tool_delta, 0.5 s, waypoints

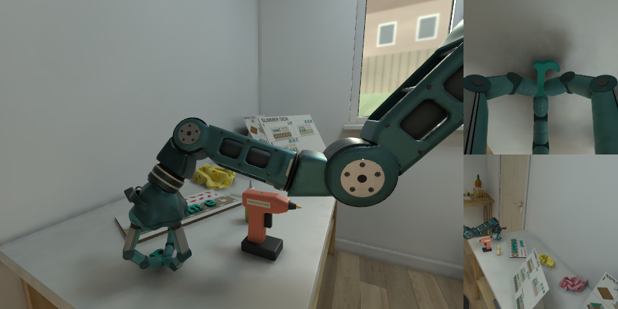R -135 276 366, -1 100 1, 91 1 42, 8, tips 0 -13 136, 11 6 136, -10 6 136. Base. Camera 287, -1 19 98, 100 3 0

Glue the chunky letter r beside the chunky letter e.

R564529426542554505492t500504497i494497496m504498498 B500500500
